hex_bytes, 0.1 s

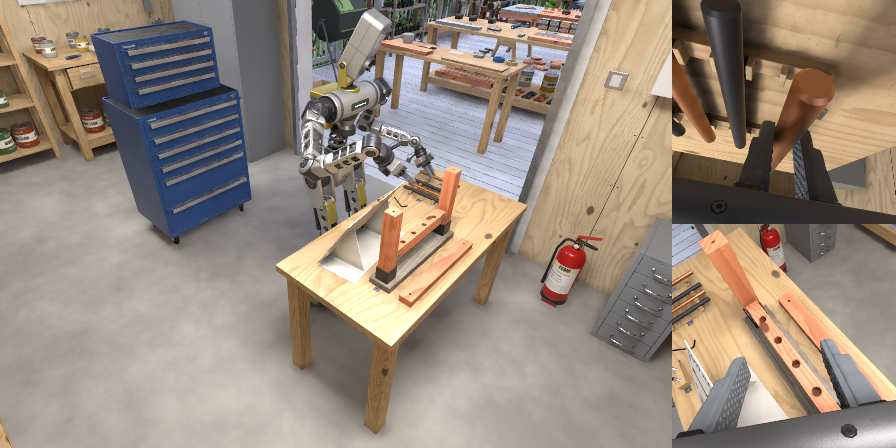R 264 720 1267, 67 69 28, 38 0 -92, 62. L 546 1103 1952, 49 75 -44, 67 0 74, 17. Base. Camera 1860, 1 59 80, 100 -2 0

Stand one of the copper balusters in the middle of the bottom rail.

8008008008008008006FE759801741800800800FFF800800800
